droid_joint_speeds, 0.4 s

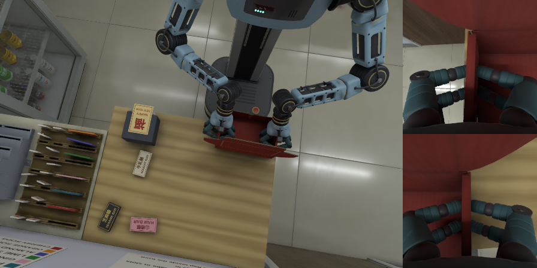R joints 22 27 -52 111 2 -84 145, 493 -116 872, 58 -8 -81, -3 -100 7, 4, tips 19 -15 106, 19 6 106, -19 5 107, -19 -17 110. L joints 38 33 -70 109 11 -85 156, 493 118 869, 58 12 -81, 1 -99 -15, 3, tips 19 14 107, 19 -5 109, -19 -3 107, -19 17 108. Torso joints 757. Base. Camera 714 -137 1919, -21 -4 -98, -16 99 0

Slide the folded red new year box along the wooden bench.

[0.06, -0.08, -0.11, -0.11, -0.14, -0.14, -0.06, 1.00, 0.000, -0.007, 0.004, 0.000, 0.004, 0.005, 0.000, 0.009, 0.007, 0.000, 0.003, -0.003, 0.00, 0.00, 0.00, 0.00, 0.00, 0.00, 0.00, 1.00, 0.000, 0.000, 0.000, 0.000, 0.000, 0.000, 0.000, 0.000, 0.000, 0.000, 0.000, 0.000, 0.000, 0.000, 0.000, 0.000]
